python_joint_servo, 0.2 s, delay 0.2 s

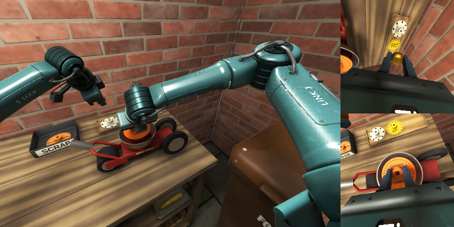R joints 108 26 -107 111 -118 71 88, 517 -50 161, 62 5 -78, 9 -100 1, 29. L joints 87 19 -69 76 -121 80 155, 649 59 223, 57 -15 -81, 81 25 53, 30. Torso joints 333. Base. Camera 112 -31 479, 77 -29 -57, -35 -94 0
right.servo_j([1.893, 0.449, -1.875, 1.940, -2.051, 1.233, 1.536])
right.gripper.move(0.029)
left.servo_j([1.516, 0.331, -1.209, 1.322, -2.112, 1.394, 2.707])
left.gripper.move(0.030)
torso.move(0.333)
base.move(0.000, 0.000, 0.000)

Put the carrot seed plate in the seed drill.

right.servo_j([1.872, 0.448, -1.886, 1.945, -2.080, 1.227, 1.553])
right.gripper.move(0.001)
left.servo_j([1.516, 0.332, -1.209, 1.323, -2.112, 1.394, 2.707])
left.gripper.move(0.000)
